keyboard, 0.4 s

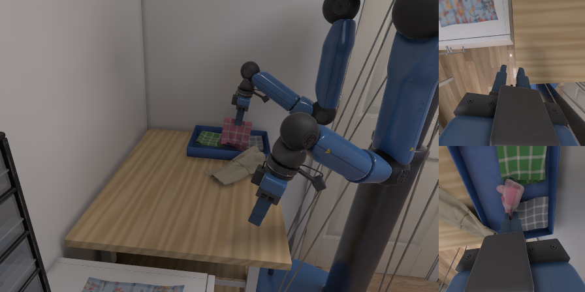R 110 450 1158, -11 99 8, 9 -7 99, 4. L 116 432 529, -26 97 0, 33 8 94, 24. Base. Camera 583, 3 44 90, 100 -6 0

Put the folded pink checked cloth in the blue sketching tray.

R> d1 f11 w21 l2
